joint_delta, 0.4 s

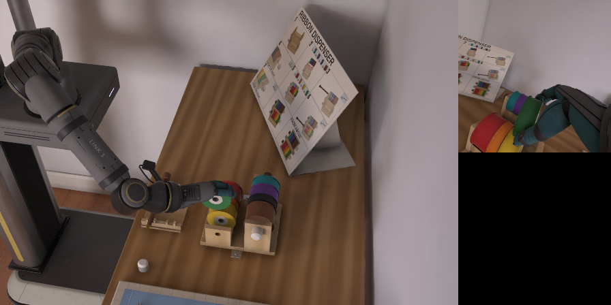R joints 65 62 30 74 -127 -52 93, 550 -232 127, 28 56 -78, 93 6 37, 62, tips 13 2 106, 18 77 106, 4 77 105. Torso joints 575. Base. Camera 721 -986 1024, -13 70 -70, 98 18 0

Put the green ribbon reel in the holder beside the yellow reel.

R472539469416496478564486t503544491i499471496m500485498 B500500500
